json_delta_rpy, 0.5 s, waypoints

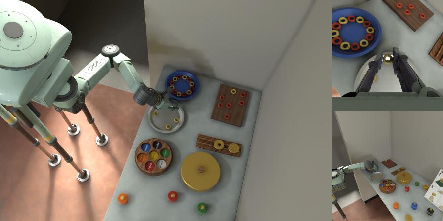R 652 254 61, 51 43 -74, 76 -62 17, 25. Base. Camera 883 -435 1473, -17 41 -90, 92 39 1

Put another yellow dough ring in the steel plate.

{"arm": {"position": {"x": -7.1, "y": -8.6, "z": -9.0}, "rotation": {"roll": -0.4, "pitch": 0.9, "yaw": -0.6}}}
